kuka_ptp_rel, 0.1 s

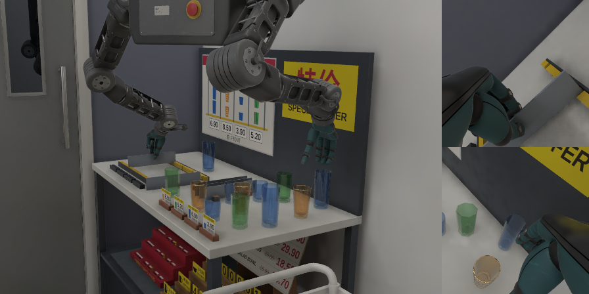R joints -58 2 17 138 32 -55 -10, 195 -283 190, -13 21 -97, 99 -2 -14, 96, tips 15 -12 123, 21 106 124, 4 106 125, -13 107 122. L joints -1 41 -27 79 -8 -67 92, 415 515 52, -8 17 -98, -51 -85 -11, 0, tips 15 -40 124, 23 -53 125, 7 -53 125, -10 -42 56. Torso joints 643. Base. Camera -1128 -829 519, 82 54 -20, 55 -83 1

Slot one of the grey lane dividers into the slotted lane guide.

L: PTP_REL {A1 0.10, A2 -0.21, A3 -0.08, A4 -0.45, A5 -0.20, A6 0.26, A7 0.11}
